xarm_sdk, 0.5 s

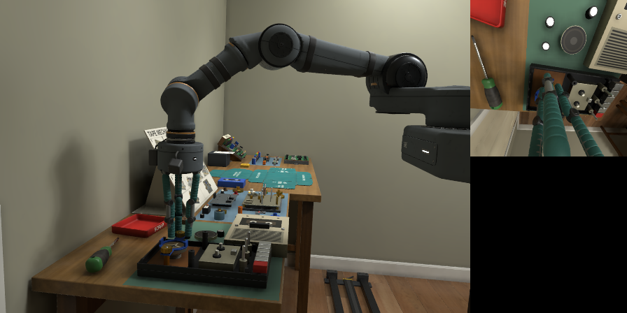R 642 19 66, 0 0 -100, -61 -80 0, 28. Base. Camera 399 845 350, 14 -98 -13, -99 -15 3
arm.set_servo_cartesian([641.8, 18.6, 65.6, -179.8, 0.0, -37.3])
arm.set_gripper_position(186)
base.move(0.0, 0.0, 0.0)

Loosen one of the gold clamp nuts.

arm.set_servo_cartesian([640.9, 18.4, 64.5, -179.7, 0.2, -104.8])
base.move(0.0, 0.1, 0.0)
